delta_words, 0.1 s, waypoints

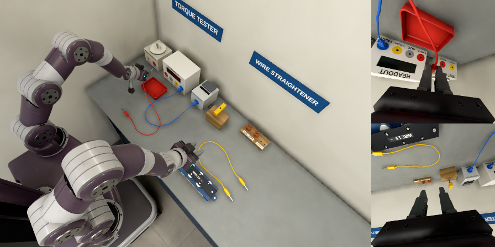R 66 779 300, 55 67 50, -67 0 74, 32. L -187 872 773, 35 71 62, -87 0 49, 14. Base. Camera 996, 2 88 47, 100 -3 0

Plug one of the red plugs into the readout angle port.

R right 1 tipaway 0 L right 28 down 3 away 10 cw 15 close 14 B500500500
